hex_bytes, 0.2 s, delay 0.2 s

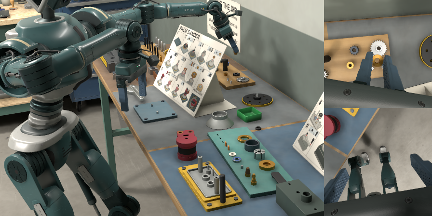R -118 569 1426, 0 100 0, -40 0 -92, 110. L 282 668 2202, 43 90 0, -3 1 -100, 19. Base. Camera 832, -2 39 92, 100 6 0

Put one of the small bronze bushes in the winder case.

800800800800800800000800800800800800800FFF87C76B7FF
